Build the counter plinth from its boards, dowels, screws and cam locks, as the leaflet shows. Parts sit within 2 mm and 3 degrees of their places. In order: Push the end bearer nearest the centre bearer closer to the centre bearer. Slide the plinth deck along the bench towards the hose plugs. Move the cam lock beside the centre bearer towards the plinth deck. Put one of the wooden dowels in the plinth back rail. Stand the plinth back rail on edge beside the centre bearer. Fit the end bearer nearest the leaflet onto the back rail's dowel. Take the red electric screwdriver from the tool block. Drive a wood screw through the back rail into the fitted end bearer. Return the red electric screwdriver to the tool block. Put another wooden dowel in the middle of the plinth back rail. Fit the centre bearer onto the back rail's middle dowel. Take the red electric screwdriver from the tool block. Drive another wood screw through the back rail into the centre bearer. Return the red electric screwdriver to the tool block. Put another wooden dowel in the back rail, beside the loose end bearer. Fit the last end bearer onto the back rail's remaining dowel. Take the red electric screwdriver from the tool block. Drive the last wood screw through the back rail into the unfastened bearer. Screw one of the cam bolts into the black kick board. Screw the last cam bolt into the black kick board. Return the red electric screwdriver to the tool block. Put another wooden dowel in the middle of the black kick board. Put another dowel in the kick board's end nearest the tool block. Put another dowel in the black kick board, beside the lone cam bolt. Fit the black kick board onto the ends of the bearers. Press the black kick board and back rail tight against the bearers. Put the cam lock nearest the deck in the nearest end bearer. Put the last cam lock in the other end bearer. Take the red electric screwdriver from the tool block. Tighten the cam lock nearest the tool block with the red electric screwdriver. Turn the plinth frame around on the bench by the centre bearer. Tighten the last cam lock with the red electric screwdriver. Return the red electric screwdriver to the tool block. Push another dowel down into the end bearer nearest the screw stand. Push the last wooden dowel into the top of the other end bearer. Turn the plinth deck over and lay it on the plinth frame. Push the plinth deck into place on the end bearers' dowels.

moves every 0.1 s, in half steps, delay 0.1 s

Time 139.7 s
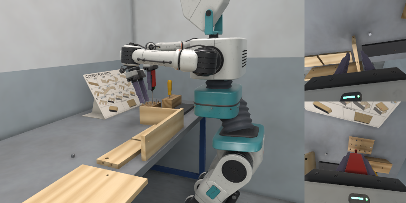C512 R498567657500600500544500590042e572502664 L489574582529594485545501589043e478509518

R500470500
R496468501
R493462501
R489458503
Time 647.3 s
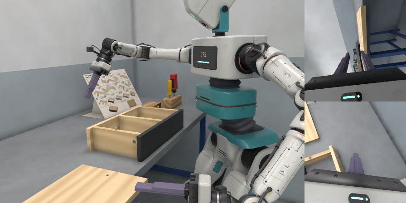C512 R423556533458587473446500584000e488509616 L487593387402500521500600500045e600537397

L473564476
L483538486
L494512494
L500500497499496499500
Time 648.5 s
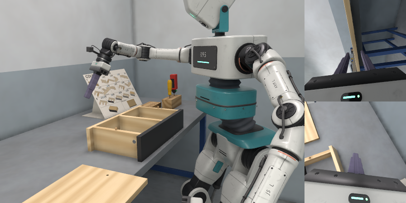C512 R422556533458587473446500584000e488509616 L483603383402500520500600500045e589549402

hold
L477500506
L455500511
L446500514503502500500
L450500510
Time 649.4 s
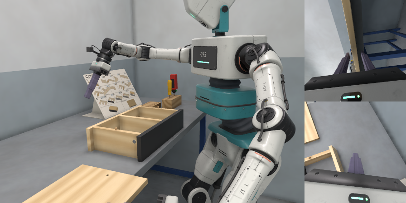C512 R422556533458587473446500584000e488509616 L467603386402500521500600501045e577554407

L475500506
hold
hold
L501500499500498500460
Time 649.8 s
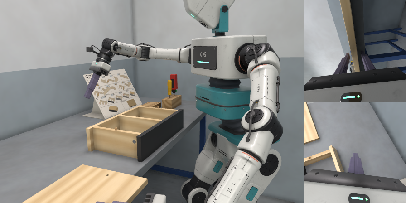C512 R422556533458587473446500584000e488509616 L462603387402500521500600501045e572555410

L500500500500498500460
L500500500500500500460
hold
hold
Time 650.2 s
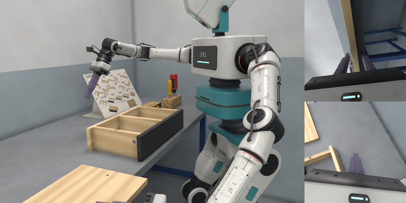C512 R422556533458587473446500584000e488509616 L462603387402500520500600501040e573555410

L500500500500500500471
hold
L500500500500500500500
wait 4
R520496514501502496500 L500492500
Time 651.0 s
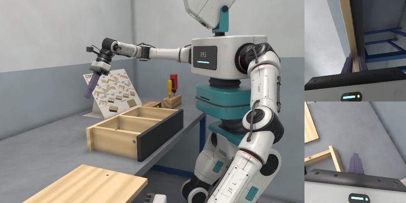C512 R422556533458587473446500584000e488509616 L462603387402500520500600500018e573555410

R542494528504506490500 L500484500
R549492536506506489500 L500474500
R551492534506506489500 L499462499
R551492534506506489500 L500442500e521464473
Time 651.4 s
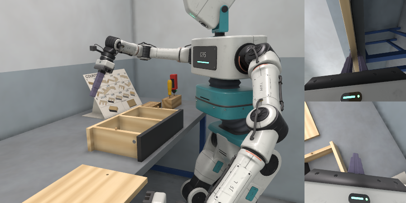C512 R429555538462590477449501586000e490508619 L462602387402502520502600499018e575552407

R551490534504506487500 L500422500
R551490537504506487500 L499408501
R551492537506506489500 L496402507
R551494534506506489500 L496410507
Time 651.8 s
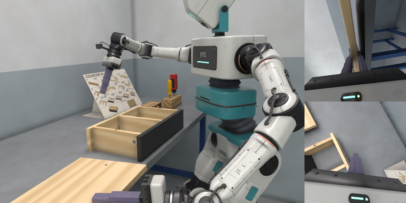C512 R440554546469593482453502588000e493507625 L462591386402507519507600499018e583542400

R551492534506506489500 L497414503
R552490536504506487500 L499416501
R552490536506506486500 L500416503
R551492537507506487500 L499416504
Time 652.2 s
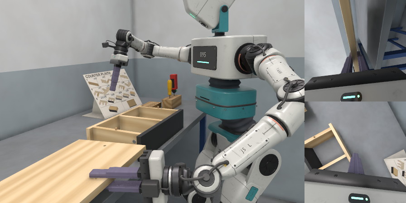C512 R451552553476596487457502590000e496506630 L462576387402506519506600500018e589534397

R551492534506506489500 L499422504
R551492534506506489500 L499446501
R551492534506506489500 L499472501
R551492534504506487500e518494521
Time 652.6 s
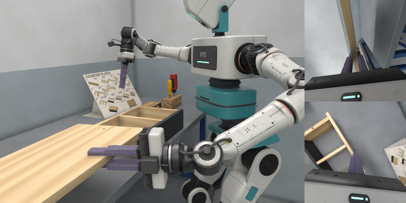C512 R462550561484598492462501592000e499505634 L462563387402505520505600500018e593528395

R551490534504506487500e518490518
R552490536506506489500 Le493508501
R552490536506506489500
R551490534504506487500
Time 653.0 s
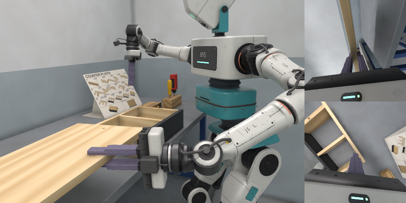C512 R473548568492600496466501594000e503504638 L462563387402505520505600500018e593528395

R547492533506506489500
R530494521504502493500
hold
hold
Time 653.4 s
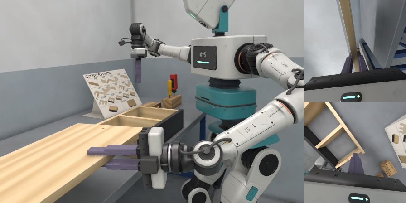C512 R482547574499600500470500595000e506504642 L462563387402505520505600500018e593528395

hold
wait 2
R503500503
hold
R503500503
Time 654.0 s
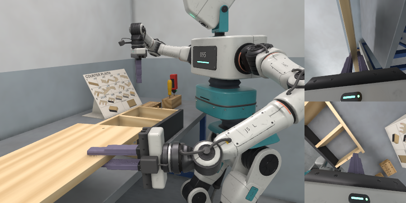C512 R482547574500600500469500595000e506504641 L462563387402505520505600500018e593528395

hold
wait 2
B492500500
B478500500
B462500499
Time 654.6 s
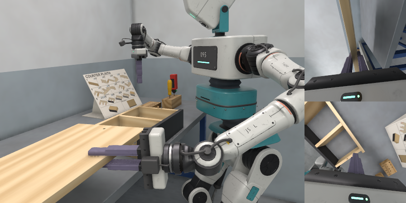C512 R485547575501600500469500595000e510504643 L465564388402505520505600500018e597528396

B451500499
R506498503 B445500499
L501486501503500514500 B445500500
L500486503503500517500 B449500500
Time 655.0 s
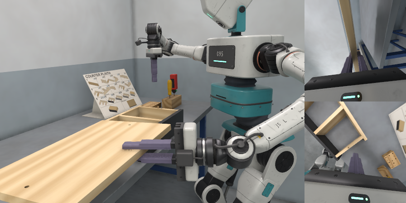C512 R505547582500600500469500595000e526504648 L484563395402505520505600500018e612528402

L500486503 B458500500
L499488504504502513500 B470500499
L496486501 B486500499
hold
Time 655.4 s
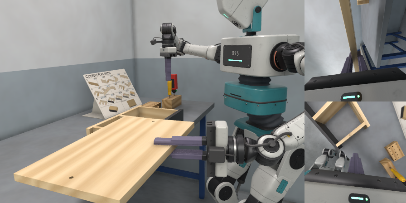C512 R522546587500600500470500595000e545504654 L501563400402501520502600501018e630529408

hold
hold
L503482503501502513500
hold
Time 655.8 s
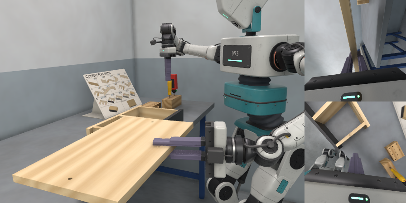C512 R521547587500600500470500595000e545504654 L499563400402502520502600501018e630530408

hold
hold
L500484503
L500484503503500514500
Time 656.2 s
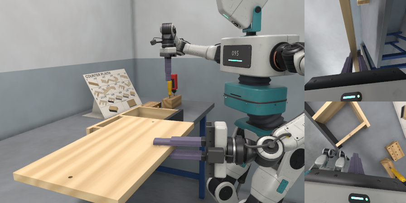C512 R521547587500600500470500595000e545504654 L500563400402501520501600500018e630530408

L501494501501500510500
hold
Le507512501
Le510524504
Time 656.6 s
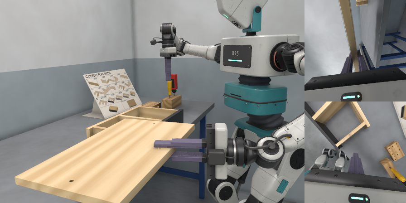C512 R521547587500600500470500595000e545504654 L500565400402503521503600500018e630530408

Le513534507
Le516542510
Le518552513
Le521564516
